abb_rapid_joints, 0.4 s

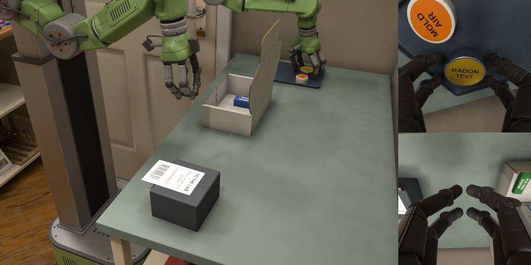R joints -3 -42 90 76 63 -151 -24, 436 -177 169, 17 1 -98, 0 100 1, 4, tips 19 -10 147, 18 10 147, -18 10 147, -18 -10 147. L joints 17 37 30 21 18 -92 -19, 662 412 23, 13 20 -97, -85 52 0, 61, tips 19 38 147, 18 -39 146, -18 -38 146, -18 38 147. Torso joints 750. Base. Camera 775 -931 597, -31 77 -55, 93 38 0
T_ROB_R: MoveAbsJ [-3.2,-41.7,89.7,76.2,63.0,-151.5,-23.7], vmax, fine, tool0;
T_ROB_R: g_MoveTo 4.3;
T_ROB_R: Set_thumb [18.5,-10.0,146.8];
T_ROB_R: Set_index [18.4,10.4,146.9];
T_ROB_R: Set_middle [-18.4,10.2,146.6];
T_ROB_R: Set_ring [-18.4,-10.1,146.9];
T_ROB_L: MoveAbsJ [16.5,36.5,30.1,21.0,18.2,-92.2,-19.4], vmax, fine, tool0;
T_ROB_L: g_MoveTo 61.1;
T_ROB_L: Set_thumb [18.6,38.3,146.8];
T_ROB_L: Set_index [18.4,-38.7,146.2];
T_ROB_L: Set_middle [-18.4,-38.2,146.5];
T_ROB_L: Set_ring [-18.4,38.3,146.7];
Set_torso [749.9];
Set_base [0.0,0.0,0.0];

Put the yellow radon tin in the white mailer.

T_ROB_R: MoveAbsJ [-3.3,-41.6,89.8,76.2,63.0,-151.5,-23.6], vmax, fine, tool0;
T_ROB_R: g_MoveTo 4.2;
T_ROB_R: Set_thumb [18.5,-10.7,146.8];
T_ROB_R: Set_index [18.4,10.3,147.0];
T_ROB_R: Set_middle [-18.4,10.1,146.7];
T_ROB_R: Set_ring [-18.4,-10.0,146.9];
T_ROB_L: MoveAbsJ [16.5,36.5,30.0,21.0,18.1,-92.1,-19.5], vmax, fine, tool0;
T_ROB_L: g_MoveTo 48.2;
T_ROB_L: Set_thumb [18.6,30.1,146.9];
T_ROB_L: Set_index [18.4,-32.3,146.8];
T_ROB_L: Set_middle [-18.4,-30.4,146.5];
T_ROB_L: Set_ring [-18.4,30.4,146.7];
